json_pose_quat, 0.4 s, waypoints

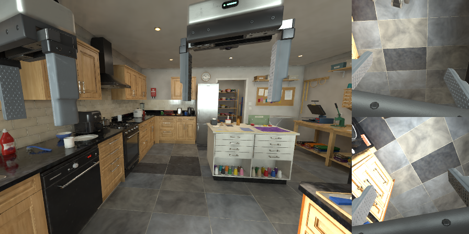R 337 38 458, 0 0 -100, 0 100 0, 110. L 215 263 432, 0 0 -100, 0 100 0, 110. Base. Head 21 8. Camera 124 34 449, 92 36 -13, 37 -93 0
{"right": {"position": [0.337, 0.038, 0.458], "rotation": [0.002, 0.000, 1.000, 0.002], "gripper": 0.110}, "left": {"position": [0.215, 0.263, 0.432], "rotation": [0.002, -0.001, 1.000, 0.000], "gripper": 0.110}, "base": [0.000, 0.000, 0.000], "head": [0.375, 0.134]}

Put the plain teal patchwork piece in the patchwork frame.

{"right": {"position": [0.339, 0.036, 0.458], "rotation": [0.001, 0.000, 1.000, 0.002]}, "left": {"position": [0.218, 0.263, 0.432], "rotation": [0.000, -0.001, 1.000, 0.000]}, "base": [0.092, -0.005, -0.113]}
